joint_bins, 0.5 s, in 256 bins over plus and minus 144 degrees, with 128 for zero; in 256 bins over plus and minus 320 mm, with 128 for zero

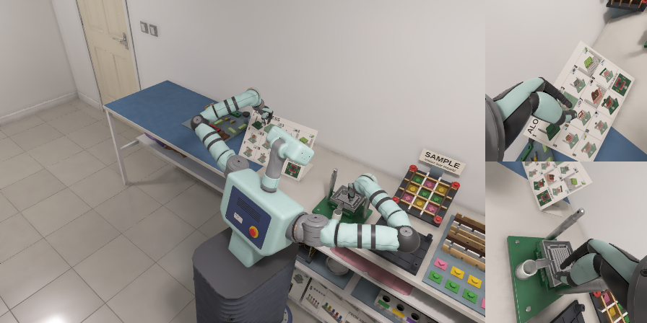R joints 96 87 -67 130 107 -64 42, 465 -162 171, 2 -2 -100, 70 72 0, 1, tips 13 29 104, 13 50 105, 6 37 62. L joints 103 116 -60 112 132 -90 48, 454 399 313, 0 0 -100, -100 9 0, 1, tips 13 -29 104, 13 -49 105, 6 -37 62. Torso joints 156. Base. Camera -671 -684 1240, 53 59 -61, 76 -65 3

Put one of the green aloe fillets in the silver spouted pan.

129 127 128 128 128 127 129 4 128 128 128 128 128 128 128 128 128 128 129 128 128 128 129 127 3 128 128 128 128 128 128 128 128 128 128 128 138 129
